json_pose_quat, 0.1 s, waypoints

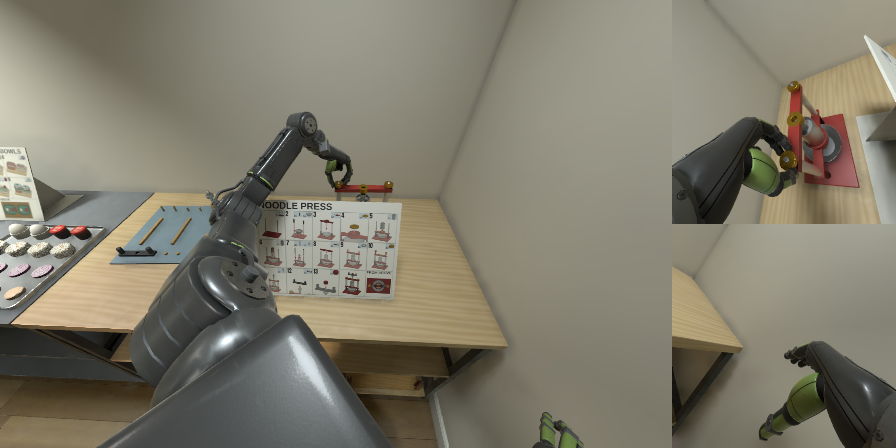R 368 -134 72, 58 0 -81, 81 -1 58, 96, tips 15 -12 123, 21 106 124, 4 106 125, -13 107 122, -28 104 102. L 488 571 238, -1 1 -100, -98 20 1, 26, tips 17 -28 124, 24 -68 125, 7 -69 125, -10 -40 63, -21 -39 57. Base. Head 51 43. Camera 74 67 646, 46 57 -68, 78 -63 0
{"right": {"position": [0.368, -0.134, 0.072], "rotation": [0.216, 0.678, 0.668, 0.218], "gripper": 0.096, "thumb": [0.015, -0.012, 0.123], "index": [0.021, 0.106, 0.124], "middle": [0.004, 0.106, 0.125], "ring": [-0.013, 0.107, 0.122], "little": [-0.028, 0.104, 0.102]}, "left": {"position": [0.488, 0.571, 0.238], "rotation": [0.000, 0.633, -0.774, -0.004], "gripper": 0.026, "thumb": [0.017, -0.028, 0.124], "index": [0.024, -0.068, 0.125], "middle": [0.007, -0.069, 0.125], "ring": [-0.010, -0.040, 0.063], "little": [-0.021, -0.039, 0.057]}, "base": [0.000, 0.000, 0.000], "head": [0.895, 0.742]}

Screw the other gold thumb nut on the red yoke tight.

{"right": {"rotation": [0.218, 0.678, 0.667, 0.218]}, "left": {"position": [0.488, 0.569, 0.238], "rotation": [0.001, 0.902, -0.432, -0.003], "gripper": 0.025, "thumb": [0.015, -0.028, 0.124], "index": [0.024, -0.070, 0.125], "middle": [0.007, -0.065, 0.125], "ring": [-0.010, -0.040, 0.066], "little": [-0.021, -0.039, 0.060]}, "head": [0.892, 0.741]}
